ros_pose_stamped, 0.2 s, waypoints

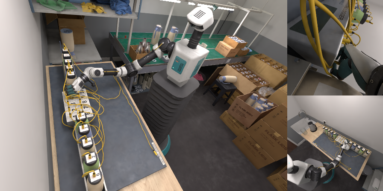R 698 -414 108, 82 -42 -39, 47 88 3, 6, tips 18 32 106, 18 62 107, 6 44 75, -10 40 66, -21 39 60. Base. Camera 952 340 870, -62 -39 -68, -67 71 21
pose: {position: {x: 0.6978, y: -0.4145, z: 0.1075}, orientation: {x: 0.210, y: 0.807, z: -0.123, w: 0.538}}
gripper: {position: 0.0057}
thumb: {thumb_x: 0.0178, thumb_y: 0.0318, thumb_z: 0.1065}
index: {index_x: 0.0181, index_y: 0.0616, index_z: 0.1074}
middle: {middle_x: 0.0064, middle_y: 0.0435, middle_z: 0.0746}
ring: {ring_x: -0.0098, ring_y: 0.0399, ring_z: 0.0663}
little: {little_x: -0.0214, little_y: 0.0389, little_z: 0.0597}
base: {forward: 0.0000, left: 0.0000, turn_left: 0.000}

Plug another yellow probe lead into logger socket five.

pose: {position: {x: 0.6848, y: -0.4103, z: 0.1049}, orientation: {x: 0.210, y: 0.807, z: -0.127, w: 0.536}}
gripper: {position: 0.0066}
thumb: {thumb_x: 0.0179, thumb_y: 0.0318, thumb_z: 0.1065}
index: {index_x: 0.0181, index_y: 0.0636, index_z: 0.1081}
middle: {middle_x: 0.0059, middle_y: 0.0437, middle_z: 0.0744}
ring: {ring_x: -0.0099, ring_y: 0.0401, ring_z: 0.0657}
little: {little_x: -0.0214, little_y: 0.0391, little_z: 0.0596}
base: {forward: 0.0002, left: 0.0000, turn_left: 0.000}
